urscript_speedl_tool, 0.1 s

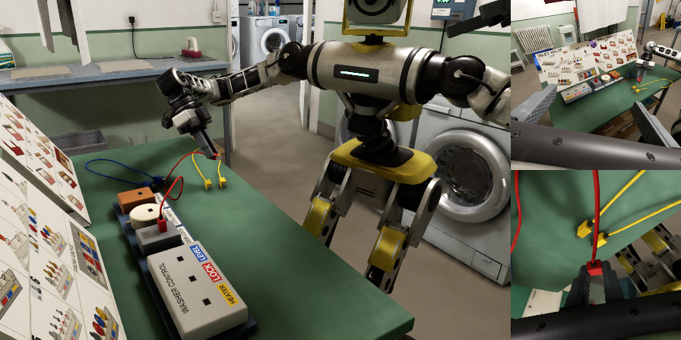R -119 367 925, 49 82 -31, 30 18 94, 19. L 346 35 654, -95 31 -1, 9 30 95, 110. Base. Camera 461, 0 41 91, 100 1 0

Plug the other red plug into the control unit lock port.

speedl(in_tool([-0.095, -0.215, 0.097, -0.02, 0.45, -0.76]), a=5) # right
rq_move(255) # right
speedl(in_tool([0.000, 0.000, 0.000, 0.00, 0.00, 0.00]), a=5) # left
rq_move(0) # left
set_base([0.000, 0.000, 0.00])
